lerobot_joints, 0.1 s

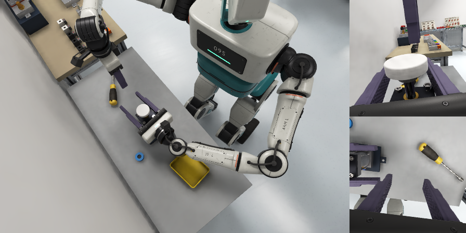R joints 126 49 -101 99 -64 103 -117, 426 -252 210, 0 0 -100, -21 -98 0, 66. L joints 75 24 -89 89 -4 29 -101, 458 -170 159, -7 -100 0, -100 7 0, 68. Torso joints 244. Base. Camera 592 265 961, -23 -31 -92, -66 75 -9
{"right_j1.pos": 126.2, "right_j2.pos": 49.5, "right_j3.pos": -100.8, "right_j4.pos": 99.2, "right_j5.pos": -64.2, "right_j6.pos": 103.0, "right_j7.pos": -117.5, "right_grip.pos": 51, "left_j1.pos": 75.1, "left_j2.pos": 24.1, "left_j3.pos": -89.1, "left_j4.pos": 88.5, "left_j5.pos": -3.8, "left_j6.pos": 29.2, "left_j7.pos": -100.9, "left_grip.pos": 53, "t1.pos": 244.0, "forward.pos": 0.0, "left.pos": 0.0, "turn_left.pos": 0.0}

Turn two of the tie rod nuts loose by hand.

{"right_j1.pos": 126.2, "right_j2.pos": 49.5, "right_j3.pos": -100.8, "right_j4.pos": 99.3, "right_j5.pos": -64.2, "right_j6.pos": 102.9, "right_j7.pos": -117.4, "right_grip.pos": 51, "left_j1.pos": 74.7, "left_j2.pos": 26.6, "left_j3.pos": -88.8, "left_j4.pos": 92.0, "left_j5.pos": -4.2, "left_j6.pos": 28.3, "left_j7.pos": -100.9, "left_grip.pos": 53, "t1.pos": 243.9, "forward.pos": 0.0, "left.pos": 0.0, "turn_left.pos": 0.0}
